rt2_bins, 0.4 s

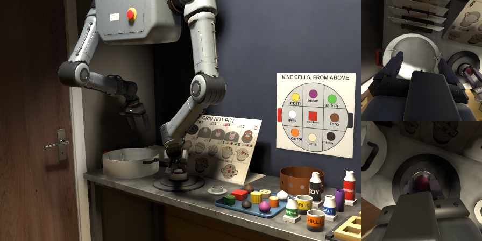R 192 -3 67, 57 38 -73, 56 -83 0, 39. L 246 285 218, 34 0 -94, 0 -100 0, 94. Base. Camera -1079 -1147 540, 74 66 -15, 66 -75 -3

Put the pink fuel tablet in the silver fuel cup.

0 128 128 128 128 128 128 110 128 128 128 128 128 128 0 128 128 128
